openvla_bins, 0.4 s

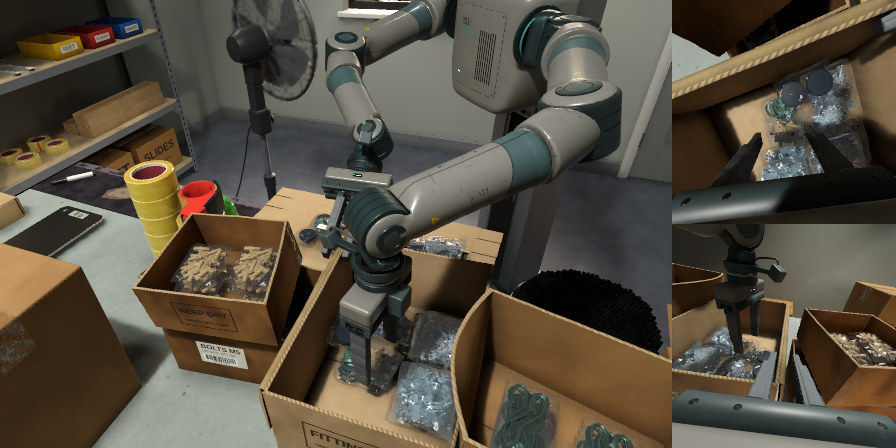R 2 50 797, -28 86 -43, -94 -16 30, 27. L 65 206 706, 5 81 59, 54 -52 66, 80. Camera 714, -5 -81 -59

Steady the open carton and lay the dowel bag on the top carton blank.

128 128 127 127 128 128 43 129 136 134 128 128 128 160
